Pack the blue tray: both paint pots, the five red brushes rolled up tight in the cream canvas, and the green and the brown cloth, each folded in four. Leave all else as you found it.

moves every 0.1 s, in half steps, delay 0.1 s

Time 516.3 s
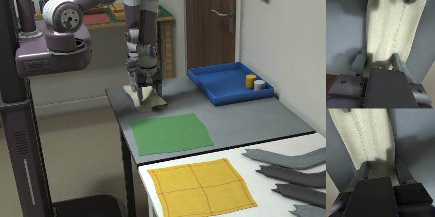C525 R478687664499599515596497527062e478560656 L467687695506599487404502472062e454561702

hold
hold
hold
hold
R498500499 L498500499
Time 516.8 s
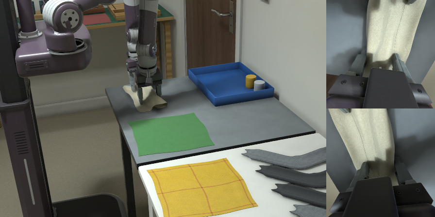C525 R478688664499599515596497527062e478561656 L467687695506599487404502472062e454561702

R498502499 L498502499
R498504499 L498504499
L498504499
hold
L498502499
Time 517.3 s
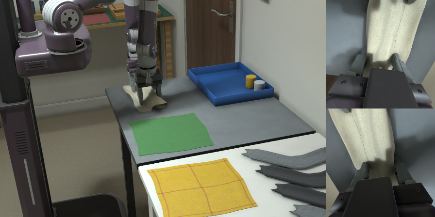C525 R478688664499599515596497527062e478561656 L467688695506599487404502472062e455562702

hold
R498502499500498500505 L498502499501500498505
R496502499 L497500498
R494500498500500500507 L494502498499500497506
R492500497 L492502497
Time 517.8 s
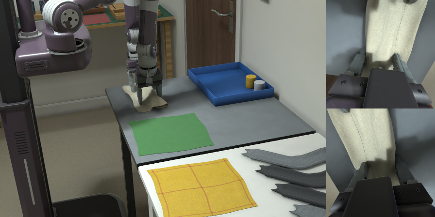C525 R478688664498599515596498527071e478561656 L467688695506599487404502473072e454562702

R494502498501500498505 L492502497500500500505
R492502497 L492500497
R492502497501500498506 L492500497501500498506
R492500497 L492502497
R491500499500500500505 L492502497498500499505
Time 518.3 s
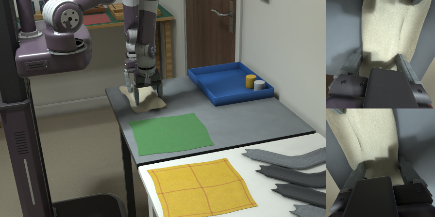C525 R476688663499599515596497527081e478561656 L466688695506599487404503473082e452561702

R491502499 L492502497
R494502498501500498506 L494500498500500500506
R492500497 L493500500501500498500
L494502498
R496502499
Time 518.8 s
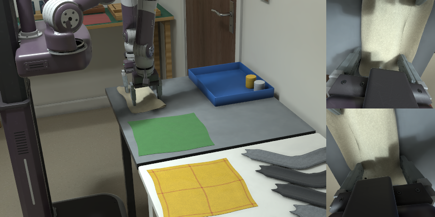C525 R474688663498599515596497527092e478561657 L464688694506599487404502473092e451561702

hold
hold
hold
L498500499
R498498499500500500497 L498498499501500498497
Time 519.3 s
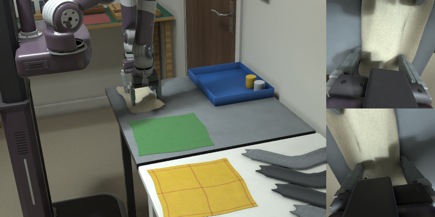C525 R474688663498599515596498527092e478561657 L464688694506599487404502473092e451561701

R498496499 L500494500
R500488500 L500486500
R500478500 L497478501
R497470498500500500496 L496472499500500500496
R496468495 L494470498
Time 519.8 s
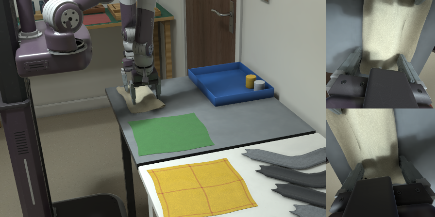C525 R474685663498599515596498527085e476557656 L464684694506599487404503473085e450558701

R492472490497500501465 L488472500502500504465
R484480480493500503500 L476482501503500507500
R478492476492500505471 L467494500505500508471
R476504478491500503500 L468504498506500506500
R476516482491500503488 L470516495507500507488
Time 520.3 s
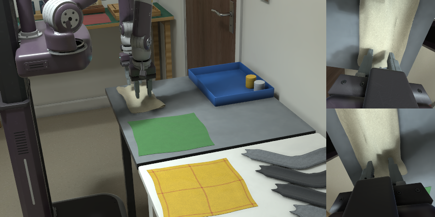C525 R471680659496599511596501527027e475553655 L459680694502599489404499473028e449554700

R477524487491498503500 L473524494507500507500
R481526492492498502500 L480526494506500506500
R486526496 L486526496
R492522497499500502497 L492522497501500503497
R496514499 L496514499
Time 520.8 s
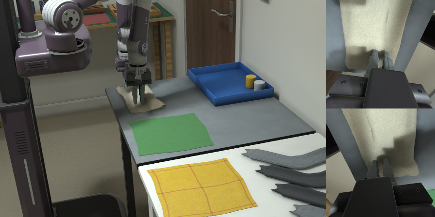C525 R467686657494600504596505527012e475560659 L454686693497600494404496473012e450560696

R498508499 L498506499
L498502499
hold
hold
hold
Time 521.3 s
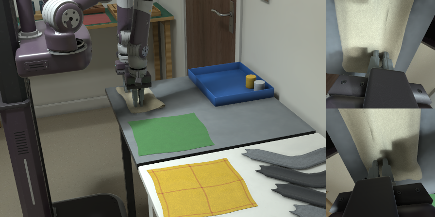C525 R466688656493600504596505527012e475561659 L454688693497600494404495473012e451561696

hold
R498500499 L497500498
R497502501498502499500 L492502497498500499500
R497504501 L494504498
R497504501 L496504499
hold
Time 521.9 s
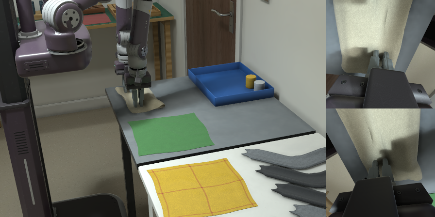C525 R466688657494600504596505526012e475561660 L453688693497600493404496473012e449561697

hold
R497502498
R497502498502500501506 L496502499499500502506
R494502498 L494502498500500500500
R492502497501500498507 L492502497499500497510
R491502496 L491502496
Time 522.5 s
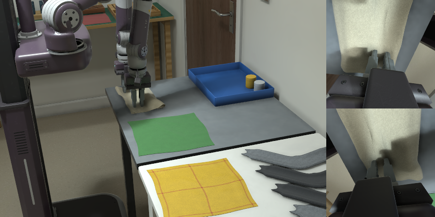C525 R466688656494600504596505526024e475561660 L452688693498600494404496473025e448561696

R491502496501500498506 L489502498498500499506
R491502496 L489500498
R491502496503500499507 L489502498500500500506
R489502498 L491502496
R489502495500500500506 L489502495498500499506
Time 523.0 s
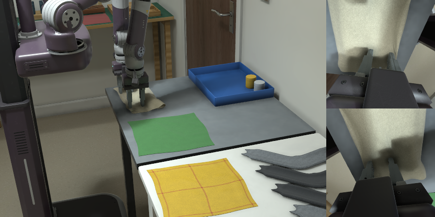C525 R464688656496600505596502527038e474562660 L451688692499600493404498473038e445561696

R489502495500500500500 L488502497498500499500
R491502496502500501506 L489502498498500499507
R489502498502500501500 L489502498
R491502496502500501507 L491502496500500500507
R489502495 L491502496
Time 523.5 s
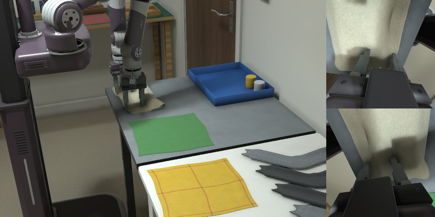C525 R462688655497600506596502527057e474562661 L449688692501600493404498473056e441561696

R491502496500500500506 L491502496498500499506
R488502497 L489502498
R489502498502500501506 L489502498498500499507
R489502495 L489502498
R491502496502500501506 L491502496500500500507
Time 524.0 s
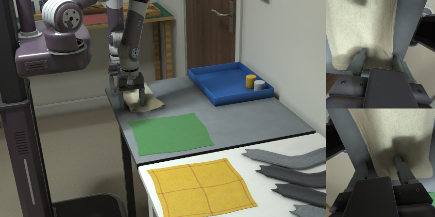C525 R460688655497600507596501526069e473563661 L447688691501600492404499473069e439561696

R489502495 L491502496
R491502496 L491500499
R492500497 L493502500
L496502499
hold
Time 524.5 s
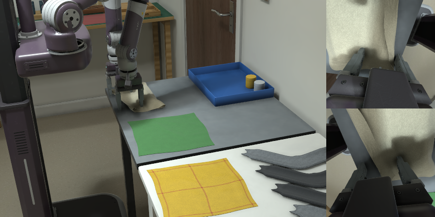C525 R459688654497600507596500526075e473563662 L445688691501600492404499473076e438561696

hold
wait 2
R498502499
R498502499499500502494 L498502499499500502495
R500502500 L500502500
R504502501502500501495 L502502501500500500494
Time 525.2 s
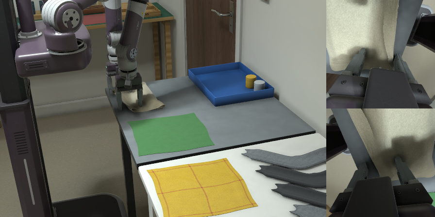C525 R459688654497600507596501526069e473563662 L446688691501600492404499473071e438561696

R506502502502500501500 L504502501
R506502502499500502494 L506502502500500500494
R508502503 L508502503
R506502502500500500495 L506502502500500500494
R506502502 L506502502
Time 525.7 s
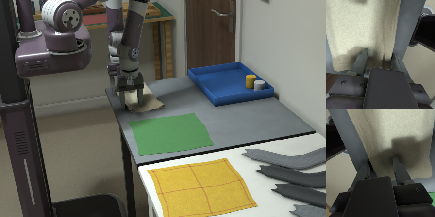C525 R461688655497600507596501527052e474563661 L447688691501600492404499473053e440561696

R506502502502500501494 L506502502498500499494
R508502503 L508502503
R506502502499500502495 L506502502500500500494
R506502502 L507502500
R506502502500500500494 L507502500500500500494
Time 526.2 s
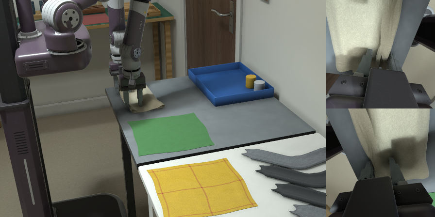C525 R462688655497600507596501527041e474562660 L449688692501600492404499473041e441561697

R506502502 L508502503
R506502502502500501495 L508502503500500500494
R506502502 L506502502
R506502502500500500494 L506502502500500500494
R506502502 L506502502
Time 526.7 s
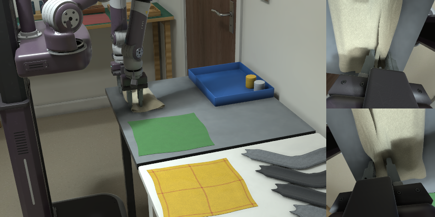C525 R464688656497600507596501527023e475562659 L451688692501600492404499473023e443561697

R506502502500500500495 L506502502500500500495
R506502502 L509502501
R505502503500500500494 L506502502500500500493
R506502502 L506502502
R506502502502500501496 L506502502500500500496
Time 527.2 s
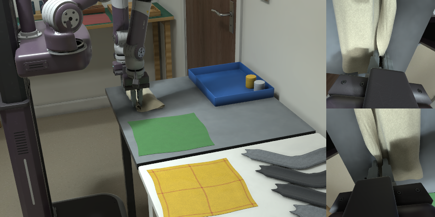C525 R466688656497600507596501527012e475562659 L452688693501600492404499473012e445561697

R506502502 L506502502
R508502503500500500495 L506502502
R508502503500500500495 L508502503
R506502502500500500495 L506502502498500499495
R503502499500500500495 L504502501
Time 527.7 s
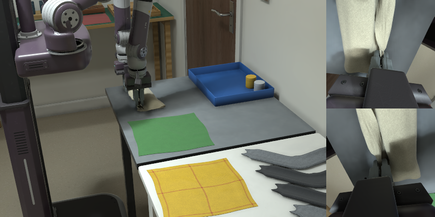C525 R468688657496600507596502527008e476561658 L454688693501600491404499473005e447561698

L500504500
hold
hold
hold
R500498500498500499500 L500498500504500501500
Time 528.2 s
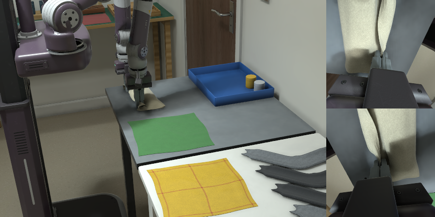C525 R468688657496600507596502527006e476561658 L454688693501600491404499473005e447561698

R500494500497500498500 L500494500507500500500
R498484499495500497500 L503484499509500501500
R498474499492500495500 L504474501512500500500
R502464501492500495500 L505466503512500500500
R507460504495500497500 L508464503509500501500
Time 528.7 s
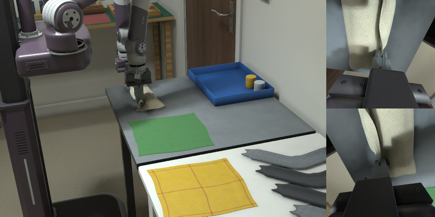C525 R468683657500600502596500527002e472556660 L455683693501600499404500473003e446556695

R511462505 L514462504
R516464505 L516464505
R520466506 L517466506
R522468507498500499500 L522468507
R523470508 L525470509
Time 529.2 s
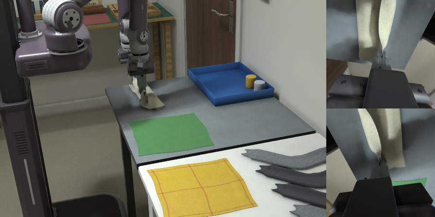C525 R473674659500600500596499527002e469546657 L460674695500600501404500473003e450547695

R525472509 L525472509
R528474511 L528474509
R528476511 L530478510
R525484509 L528486509
R520494506 L523494508
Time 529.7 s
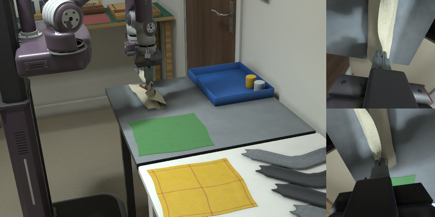C525 R480668661500600500596500527002e469542653 L467668698500600501404500473003e457541697

R518498505 L522496507
R522498507e506506494 L524496506e505502508
R528498511 L533494507
R533498512 L537492510
R536492514 L544486510
